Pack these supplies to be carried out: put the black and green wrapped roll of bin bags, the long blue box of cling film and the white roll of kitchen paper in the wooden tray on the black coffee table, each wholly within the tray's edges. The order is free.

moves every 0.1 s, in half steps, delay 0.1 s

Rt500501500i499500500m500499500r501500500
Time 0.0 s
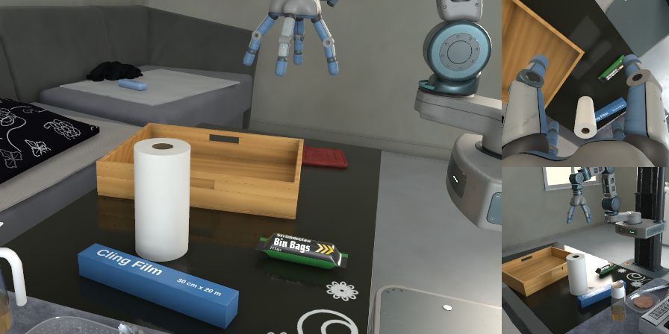C521 R524532508500600500473500404160t500407658i593500658m500593658r407500658e592452491

R491502487500504500500t500505500i495500500m500495500r505500500
R476506470500510500500t500506500i494500500m500494500r506500500
R460514449500518500500t500505501i498500501m500498501r502500501
R447524432500526500500t500509503i486500504m500486504r514500504
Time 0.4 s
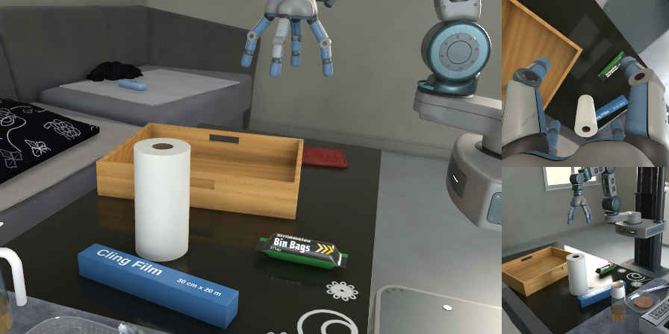C521 R520533503500600500468500405157t500412658i588500658m500588658r412500658e590452490

R440530421500528500500t500505500i495500500m500495500r505500500
R438532417500528500500t500508498i492500498m500492498r508500498
R440534419500528500500t500506498i496500497m500496497r504500497
R438534419500528502500t500509499i492500498m500492498r508500498
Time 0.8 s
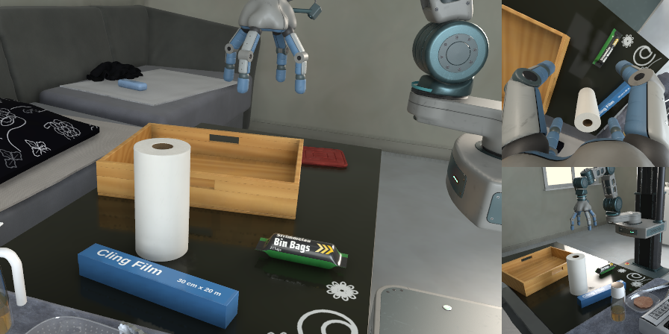C521 R508539487501600500449501414140t500421658i580500658m500580658r420500658e578453483

R438534419500528502500t500512500i489500500m500490500r511500500
R438534419500528502500t500512500i488500500m500488500r512500500
R438536419500528502500t500511500i488500500m500488500r512500500
R438536419500528500500t500505500i496500500m500490500r504500500
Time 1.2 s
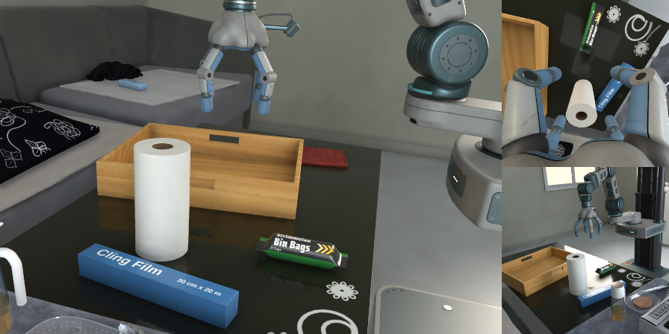C521 R494547469500600500432501427115t500435658i568500658m500568658r432500658e564457475

R438534421500528500500t500503500i495500500m500495500r505500500
R440536419500528502500t500504500i494500500m500496500r506500500
R442540422500528502500t500510499i484500499m500487499r516500499
R441546424500526502500t500503500i496500500m500495500r504500500
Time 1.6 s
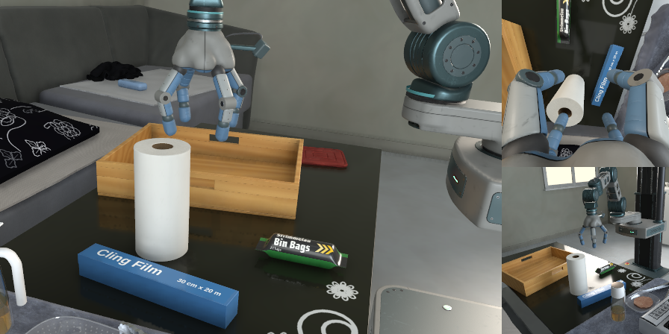C521 R481554452501600501418501443101t500441658i561500658m500561658r439500658e550464464

R447558432500524502500t500497500i502500500m500502500r498500500
R456574443500520502500
R465588455498516502500i504500500r496500500
R472596466498512502500
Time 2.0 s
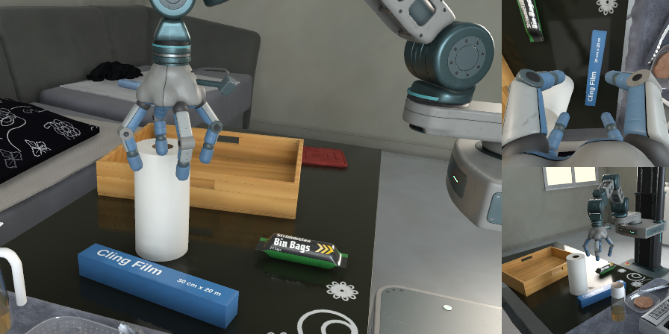C521 R471568438501600501410501457100t500440657i559500657m500559658r441500657e538476453

R480600476500508502500
R485604483500506502500
R491602491500504502500
R494592498500502502500
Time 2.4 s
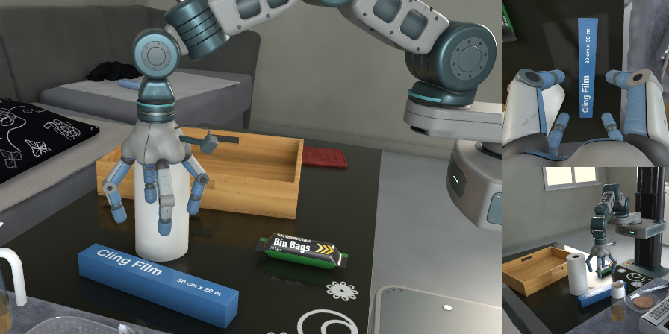C521 R467587433501600500407501463101t500440657i560500657m500560657r440500657e529489447

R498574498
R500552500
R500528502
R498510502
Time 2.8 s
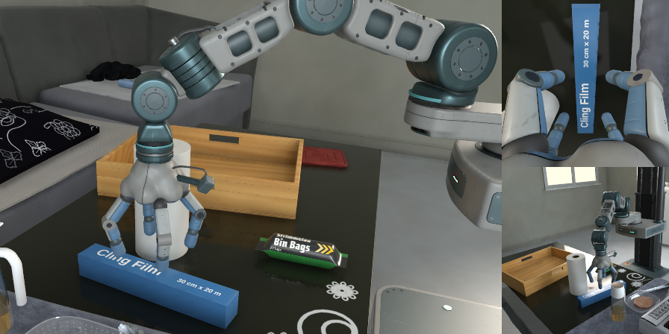C521 R467604432501600500407501464101t500440657i560500657m500560657r440500657e526500445

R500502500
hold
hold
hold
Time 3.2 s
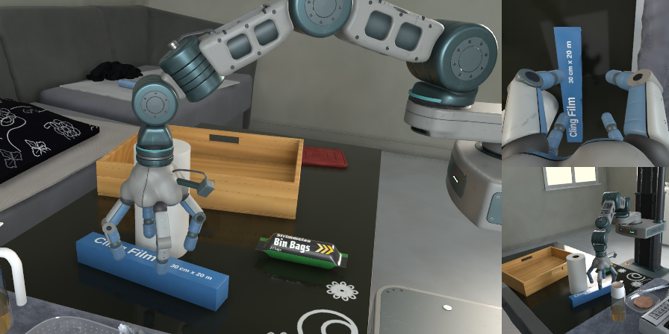C521 R466605432500600500407500464101t500440657i560500657m500560657r440500657e525500445

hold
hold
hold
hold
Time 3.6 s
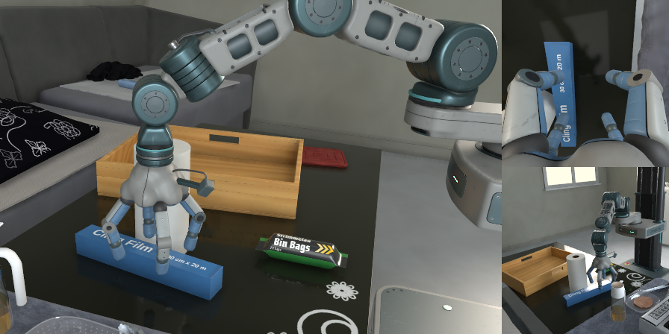C521 R466605432500600500407500464101t500440657i560500657m500560657r440500657e525500445

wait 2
R490504523500500502500
R480512549i499500500m500499500r501500500
R471524574500502504500t500504500i494500500m500494500r506500500
R468536578t500505500i495500500m500495500r505500500
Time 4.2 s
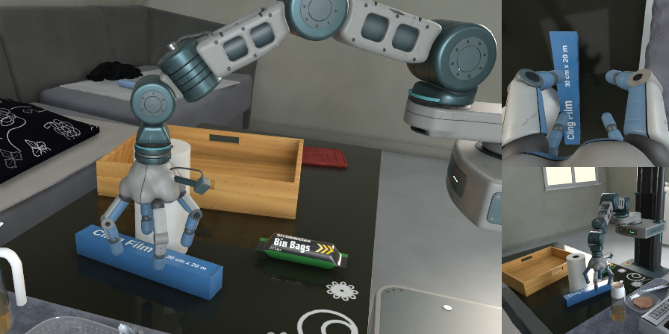C521 R464607439499600500407499464101t500440657i560500657m500560657r440500657e525502448

R475556564500500504500t500501500i499500500m500499500r501500500
R485570541t500504500i494500500m500494500r506500500
R493562518t500507500i489500499m500489499r511500499
R498544506500502502500t500508500i488500499m500488499r511500499
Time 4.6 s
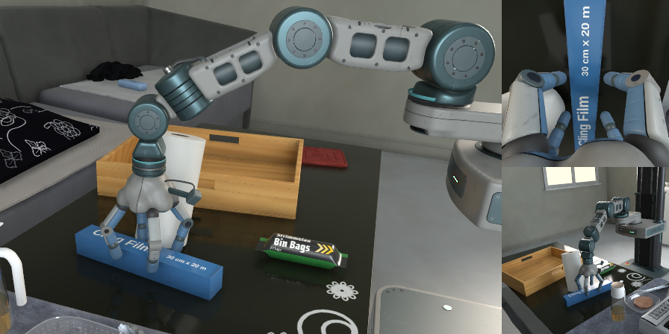C521 R459619451497600500407498464090t500445657i554500658m500554658r447500657e522514455

R500522500t500508499i489500498m500489498r511500498
R500508500t500499500i505500501m500504501r495500501
Ri508500501m500508501r491500501
R500500500t500504501i502500501m500502501r497500501
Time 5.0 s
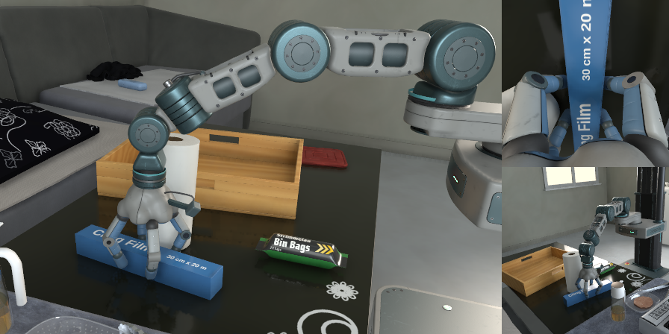C521 R459623451497600500407497464077t500451657i547500657m500547657r453500657e522520455

Rt500505500i501500500m500500501r499500500
Rt500505500m500499500
Rt500505500m500501500
Rt500502499i496500499m500496499r504500499
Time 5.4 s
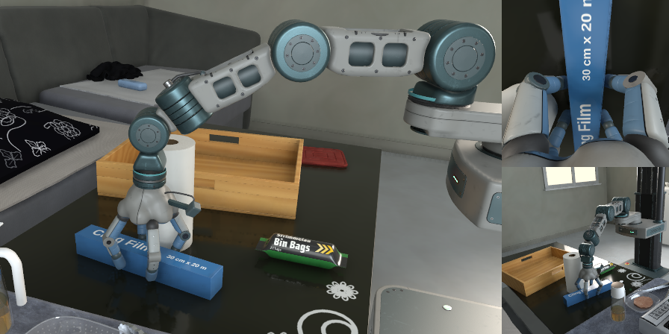C521 R459623451497600500407497464076t500454658i550500657m500549658r450500658e522519456

Rt500505499i491500499m500490499r509500499
Rt500505498i489500498m500488497r511500498
Rt500507499i490500499m500489498r510500499
Rt500507498
Rt500507499r507500499
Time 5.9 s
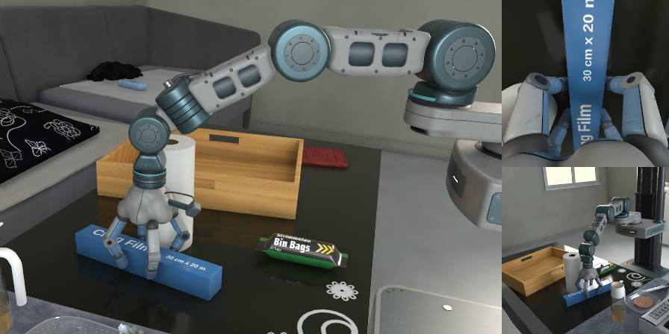C521 R459623451497600500407497464067t500458657i545500657m500544657r457500657e522519456

hold
Ri492499498
hold
R500494500
R500472500
R500442500
R500412500i492499498r507499498
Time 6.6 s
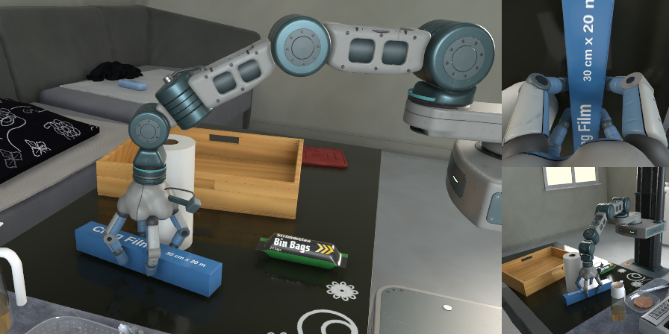C521 R459619451496600500407497464067t500458657i544500657m500544657r457500657e522517456

R500392500i492499498r507499498
R500382500i492498498r507499498
R502380502i492498498r507498498
R502382504i492498498r507498498
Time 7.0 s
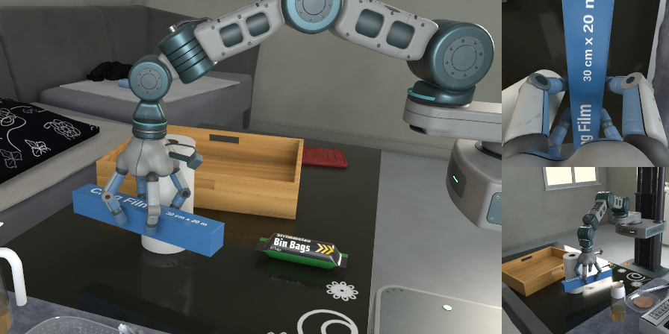C521 R459597451496600500407496464067t500458657i544500657m500544657r457500657e524500456

R503384510500498498500i492498498r507498498
R507386521i492498498r507498498
R510390533500498500500i492498498r507498498
R516398551500496500500i492498498r507498498
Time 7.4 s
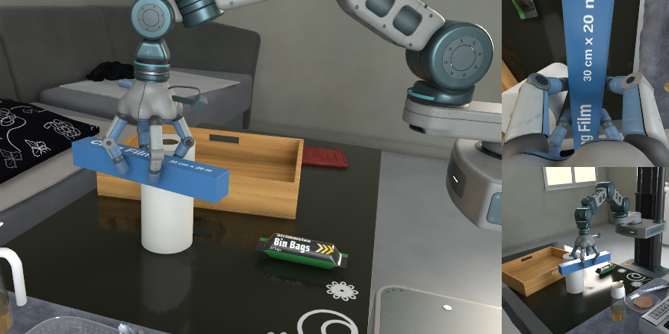C521 R460573454496600500407497464067t500458657i544500657m500544657r457500657e530486458

R521410568500494498500i492498498r507498498
R526430586500492498500i492498498r507498498e530468556
R529450596500492500500i492498498r507498498
R533468605500492500500i492498498r507498498
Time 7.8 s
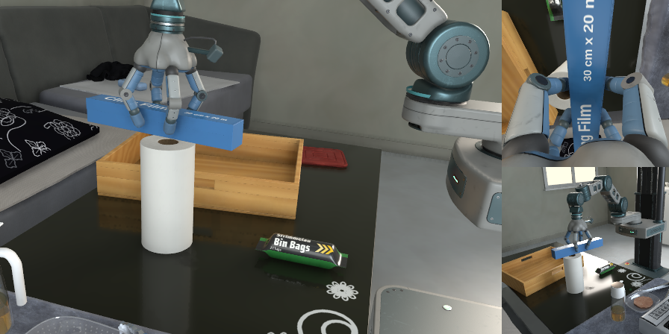C521 R464555469496600500409497459067t500458657i544500657m500544657r457500656e536477467

R534484607500490500500i492497498m500493499r507498499
R534498609500490498500i492497498r507497499
R534508611500492498500i492497498r507497499
R532516609500492500500i492497498r507497498
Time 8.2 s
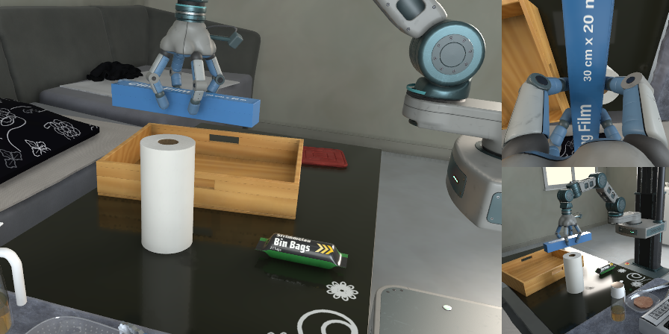C521 R470553490496600500412497454067t500458657i544500657m500544657r457500657e543472480

R532522609500492500500i492497498r507497498
R534526609500492500500i492497498r507497498
R533532605500492500500i492497498r507497498
R533538601500492500500i492497498r507497498
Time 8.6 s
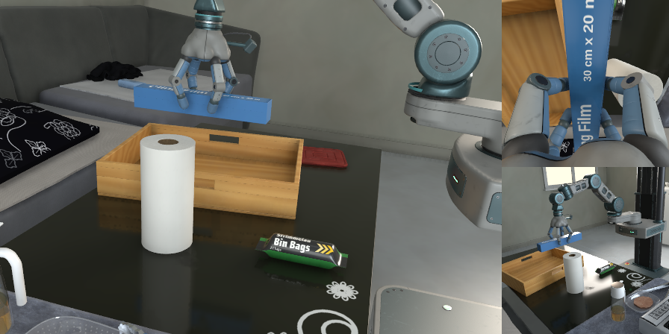C521 R478558516497600499415497447067t500458657i544500657m500544657r457500657e546473493

R531544600500492500500i492497498r507497498
R529552596502492500500i492497498r507497498
R528562590502492500500i492497498r507497498
R524574580500494500500i492497498r507497498
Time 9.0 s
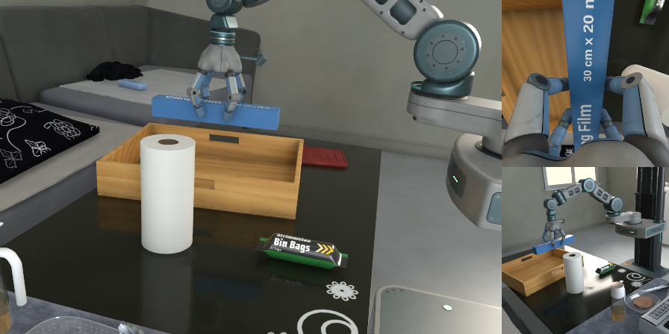C521 R484569537497600499419497442067t500458657i544500657m500544657r457500657e547479505

R521584568500494500500i492497498r507497498
R516590549i492497498r507497499
R510586533502498502500i492497498r507497499
R505568516i492497498m500493499r507497499
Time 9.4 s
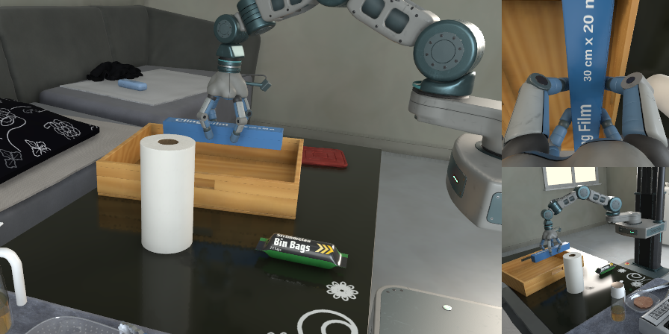C521 R489587550498600498421497439067t500458657i544500657m500544657r457500657e546490516

R502546506i492497498r507497498
R500522500i492497498r507497498
Ri492496498m500494498r507497498
Ri492496498r507496498
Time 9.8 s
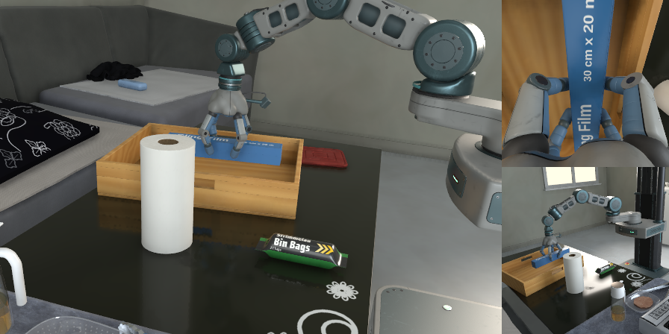C521 R489596551497600499421497439067t500458657i544500657m500544658r457500657e545497518

Ri492496498r507496498
R500502500i492496498r506496498
R500524498i492496498r506496498
R500550498i492496498r507496499
